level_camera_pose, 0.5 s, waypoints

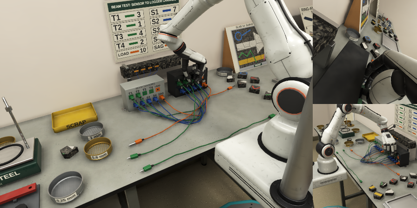R 152 446 1036, -1 100 3, 94 0 34, 7, tips 22 55 175, 34 84 178, 9 82 177, -14 60 80, -31 59 72. Base. Camera 539, -4 49 87, 100 9 0
R538612509499600503594500534007t500500500i500500500m500500500r500500500l500500500 B500500500

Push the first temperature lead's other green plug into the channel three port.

R538611509498600504594500535021t499489502i500502500m500505501r500498513l501497507
